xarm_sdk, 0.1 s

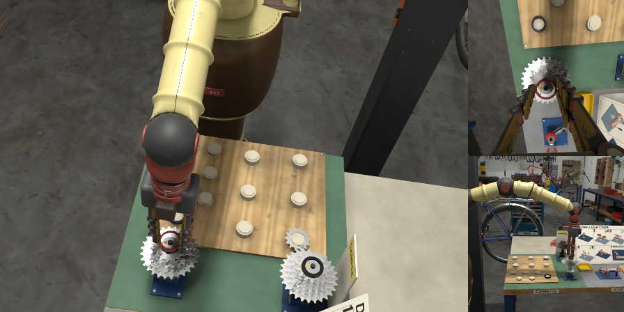R 823 -31 165, 1 0 -100, 5 100 0, 40. Base. Camera 1315 48 1023, -64 2 -77, -8 99 10
arm.set_servo_cartesian([823.1, -30.7, 164.8, 180.0, 0.3, 177.0])
arm.set_gripper_position(259)
base.move(0.0, 0.0, 0.0)

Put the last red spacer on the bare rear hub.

arm.set_servo_cartesian([823.5, -30.8, 163.1, 180.0, 0.3, 177.0])
arm.set_gripper_position(211)
base.move(0.3, 0.0, 0.0)
